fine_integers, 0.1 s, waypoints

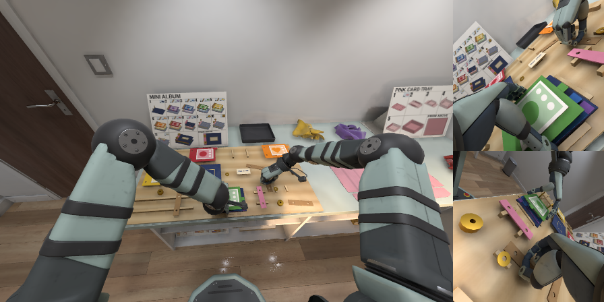R 514 -216 9, 0 1 -100, -5 100 1, 0, tips 14 34 91, 16 42 91, 5 37 58, -8 34 52. L 444 -24 28, 2 -16 -99, -100 1 -2, 81, tips 13 19 99, 18 -94 102, 3 -91 105, -11 -94 99. Base. Camera 136 -6 615, 70 -4 -71, -6 -100 0
51389,-21597,942,756,-31389,-104,0,1442,3365,9052,1613,4179,9136,545,3689,5830,-823,3384,5243,44401,-2438,2755,21407,-21577,1933,8060,1332,1938,9903,1784,-9364,10152,347,-9101,10466,-1058,-9434,9934,0,0,0

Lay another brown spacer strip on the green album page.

51407,-21627,992,630,-31349,-225,46,1543,3873,8803,1696,3718,8888,538,3679,5788,-824,3387,5124,44404,-2381,3359,21415,-21582,1963,8060,1329,2037,9843,1775,-9338,10167,347,-9104,10442,-1053,-9556,9895,74,-71,10
